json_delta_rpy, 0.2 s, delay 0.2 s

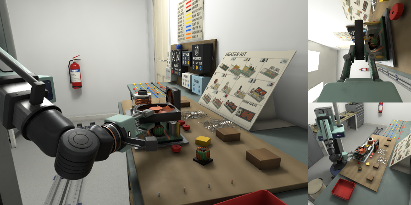R 493 282 97, -5 100 0, 0 0 -100, 24. Base. Camera 829 -142 276, -58 78 -24, 81 59 -3

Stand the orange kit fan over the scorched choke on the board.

{"arm": {"position": {"x": 4.5, "y": 2.7, "z": 22.5}, "rotation": {"roll": -2.1, "pitch": 2.0, "yaw": 1.5}, "grip": 0.13}}
